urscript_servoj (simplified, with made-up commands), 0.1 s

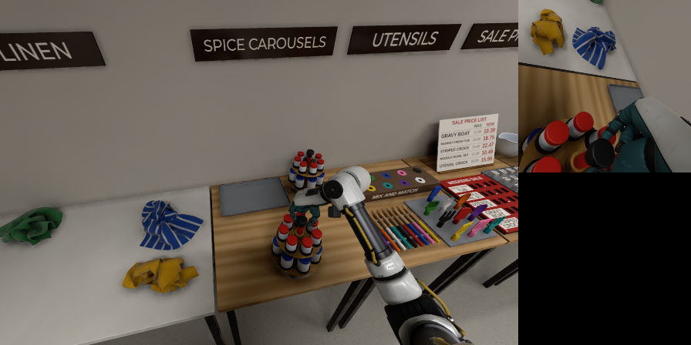R joints 16 32 111 57 -91 -27, 464 -289 232, 0 -1 -100, 69 73 -1, 21, tips 15 22 124, 15 73 125, 7 43 74, -10 40 66, -22 39 60. Torso joints 446. Base. Head -16 38. Camera 73 -30 781, 76 -22 -62, -28 -96 0
servoj([0.2813, 0.5670, 1.9407, 0.9950, -1.5961, -0.4795])
rq_move(199)
set_thumb([0.015, 0.022, 0.124])
set_index([0.015, 0.073, 0.125])
set_middle([0.007, 0.043, 0.074])
set_ring([-0.010, 0.040, 0.066])
set_little([-0.022, 0.039, 0.060])
set_torso([0.446])
set_base([0.000, 0.000, 0.0000])
set_head([-0.2830, 0.6645])

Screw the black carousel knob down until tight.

servoj([0.4312, 0.5509, 1.7466, 1.2090, -1.8099, -0.9179])
rq_move(211)
set_thumb([0.015, 0.026, 0.124])
set_index([0.015, 0.070, 0.125])
set_middle([0.007, 0.043, 0.073])
set_little([-0.021, 0.039, 0.059])
set_base([0.000, 0.000, -0.0004])
set_head([-0.2856, 0.6654])
